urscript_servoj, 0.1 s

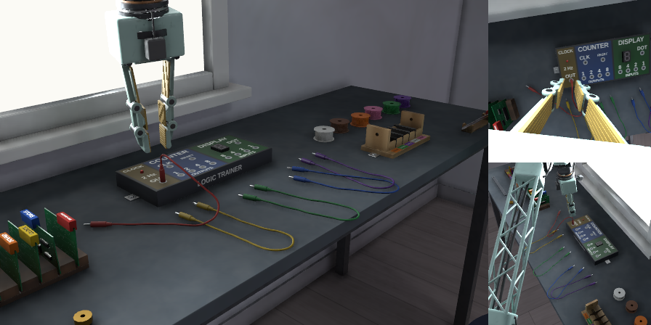R joints 40 59 71 -7 50 -108, 752 -646 136, -7 -7 -100, -95 30 4, 30. Torso joints 224. Camera 1311 154 466, -66 -65 -37, -70 71 -1
servoj([0.6952, 1.0368, 1.2390, -0.1297, 0.8742, -1.8773])
rq_move(212)
set_torso([0.224])

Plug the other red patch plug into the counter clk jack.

servoj([0.6104, 1.0031, 1.3468, -0.4472, 0.7572, -1.6592])
